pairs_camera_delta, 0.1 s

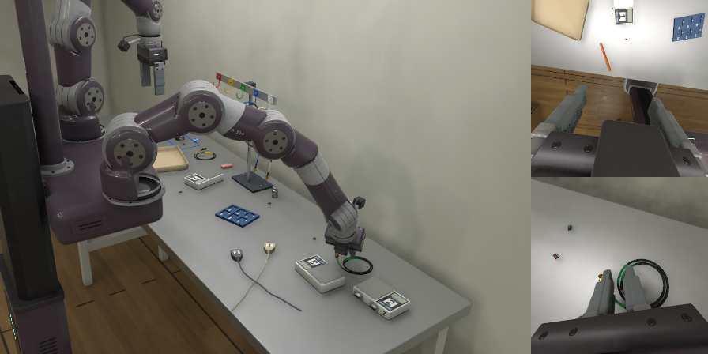R 224 199 1434, 21 49 85, 92 19 -34, 19. L -342 -274 1600, -3 91 42, 55 37 -75, 94. Base. Camera 819, 3 -90 -43

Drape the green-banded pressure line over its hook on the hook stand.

R: position x=+0 y=+6 z=+3 rotation rx=+0.1 ry=+0.3 rz=-0.3 | L: position x=+0 y=+0 z=-1 | base forward=+0 left=+0 turn_left=+0.0
